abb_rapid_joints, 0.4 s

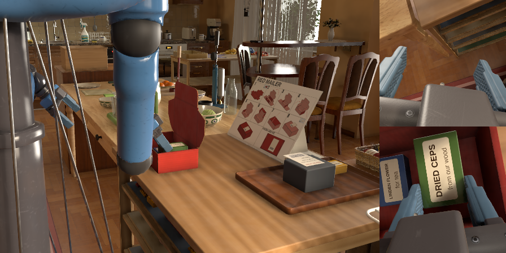R joints -33 15 100 -36 -104 65, 521 -88 854, 41 -41 -82, -70 -71 0, 58. L joints 31 4 127 45 -111 -83, 458 261 940, 48 -46 -74, -87 -32 -37, 94. Torso joints 608. Base. Camera -741 -697 1310, 89 36 -27, 38 -93 1
T_ROB_R: MoveAbsJ [-33.4,14.5,100.2,-36.3,-104.4,65.1], vmax, fine, tool0;
T_ROB_R: g_MoveTo 58.0;
T_ROB_L: MoveAbsJ [30.9,4.2,127.0,44.6,-111.4,-83.0], vmax, fine, tool0;
T_ROB_L: g_MoveTo 94.0;
Set_torso [607.7];
Set_base [0.0,0.0,0.0];

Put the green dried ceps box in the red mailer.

T_ROB_R: MoveAbsJ [-33.2,13.7,97.8,-35.8,-101.6,67.0], vmax, fine, tool0;
T_ROB_R: g_MoveTo 77.0;
T_ROB_L: MoveAbsJ [30.8,4.4,126.7,44.5,-111.3,-83.0], vmax, fine, tool0;
Set_base [-0.1,-0.1,0.0];
